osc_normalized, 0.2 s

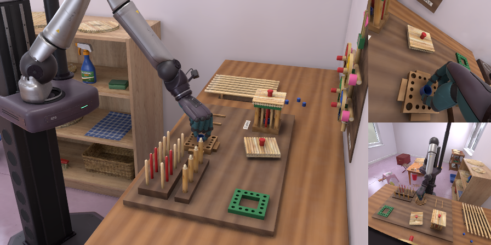R 520 274 61, 2 0 -100, 100 5 2, 10, tips 15 30 124, 15 65 125, 7 45 63, -10 42 55, -22 42 51. Base. Camera 1224 -633 684, -58 68 -45, 76 65 0

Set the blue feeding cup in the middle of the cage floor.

[-0.001, 0.001, -0.008, 0.000, 0.000, 0.000, 1.00, 0.000, 0.000, 0.000, 0.000, 0.000, 0.000, 0.000, 0.000, 0.000, 0.000, 0.000, 0.000, 0.000, 0.000, 0.000, 0.000, 0.000, 0.000]
